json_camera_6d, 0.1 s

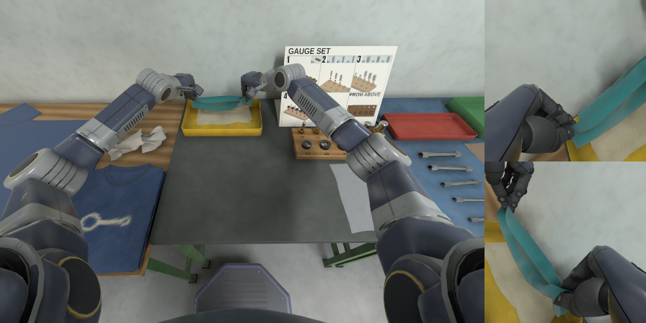R 12 -248 722, -20 34 92, -56 -81 17, 0, tips 15 39 126, 17 49 125, 4 47 125, -13 47 122, -28 49 109. L -189 -244 714, 4 28 96, -13 95 -27, 0, tips 16 -47 123, 24 -54 127, 4 -48 125, -12 -47 122, -28 -49 110. Base. Head 0 54. Camera 582, 0 -58 -82
{"right": {"position": [0.012, -0.248, 0.722], "rotation": [-0.802, 0.483, -0.351, -0.562, -0.809, 0.172], "gripper": 0.000, "thumb": [0.015, 0.039, 0.126], "index": [0.017, 0.049, 0.125], "middle": [0.004, 0.047, 0.125], "ring": [-0.013, 0.047, 0.122], "little": [-0.028, 0.049, 0.109]}, "left": {"position": [-0.189, -0.244, 0.714], "rotation": [0.990, 0.114, -0.078, -0.131, 0.953, -0.273], "gripper": 0.000, "thumb": [0.016, -0.047, 0.123], "index": [0.024, -0.054, 0.127], "middle": [0.004, -0.048, 0.125], "ring": [-0.012, -0.047, 0.122], "little": [-0.028, -0.049, 0.110]}, "base": [0.000, 0.000, 0.000], "head": [0.001, 0.950]}

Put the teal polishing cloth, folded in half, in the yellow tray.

{"right": {"position": [0.013, -0.240, 0.722], "rotation": [-0.790, 0.496, -0.362, -0.583, -0.791, 0.189], "gripper": 0.000, "thumb": [0.017, 0.063, 0.116], "index": [0.019, 0.037, 0.120], "middle": [0.005, 0.041, 0.122], "ring": [-0.013, 0.047, 0.122], "little": [-0.028, 0.049, 0.109]}, "left": {"position": [-0.190, -0.236, 0.714], "rotation": [0.990, 0.111, -0.082, -0.131, 0.945, -0.301], "gripper": 0.000, "thumb": [0.017, -0.064, 0.115], "index": [0.020, -0.039, 0.121], "middle": [0.005, -0.043, 0.122], "ring": [-0.012, -0.048, 0.122], "little": [-0.028, -0.049, 0.110]}, "base": [0.000, 0.000, 0.000], "head": [0.001, 0.950]}
